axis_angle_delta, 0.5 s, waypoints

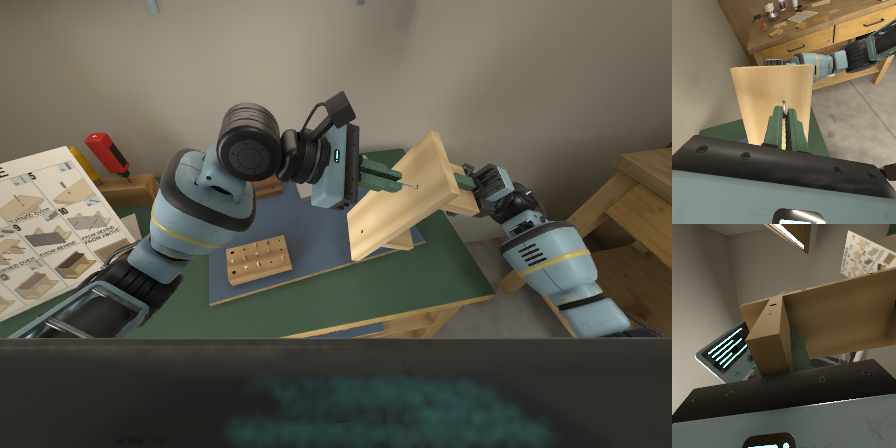R 435 -181 293, -15 90 42, 16 44 -88, 18. L 392 -86 332, 15 -90 -42, -90 5 -44, 7. Base. Head 0 50. Camera 95 0 584, 64 0 -77, 0 -100 0

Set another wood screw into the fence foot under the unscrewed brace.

right position: 0.0 0.0 0.2; rotation: 0.82 -0.36 0.44 0.5; gripper: 0.0
left position: 0.3 -1.9 -0.8; rotation: -0.50 -0.45 0.74 0.1; gripper: 0.6
base: 0.0 0.0 0.0
head: 0.3 -0.2
